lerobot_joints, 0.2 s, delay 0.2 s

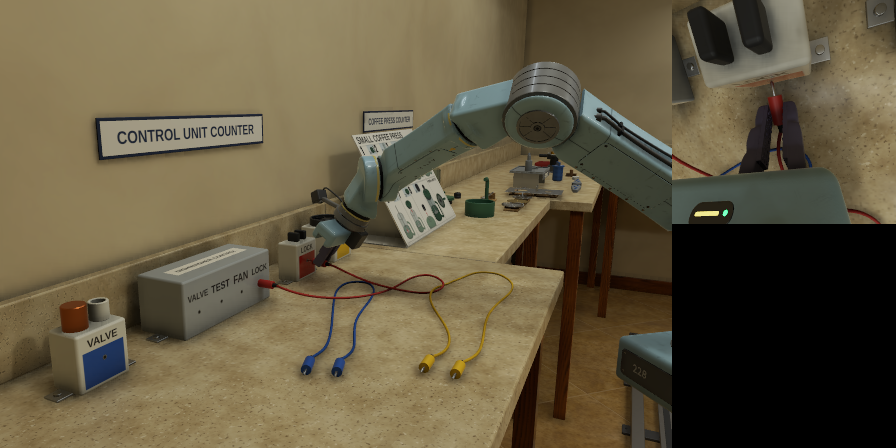R joints 4 53 -47 84 59 40 133, 658 -357 43, 46 -30 -84, -65 -75 -9, 12. Torso joints 462. Camera 867 686 336, -21 -95 -21, -98 22 0
{"j1.pos": 4.4, "j2.pos": 53.5, "j3.pos": -46.9, "j4.pos": 83.7, "j5.pos": 59.0, "j6.pos": 39.6, "j7.pos": 133.0, "grip.pos": 17, "t1.pos": 462.1}

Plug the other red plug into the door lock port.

{"j1.pos": 5.4, "j2.pos": 55.4, "j3.pos": -47.5, "j4.pos": 80.1, "j5.pos": 58.3, "j6.pos": 40.7, "j7.pos": 134.8, "grip.pos": 0, "t1.pos": 462.1}
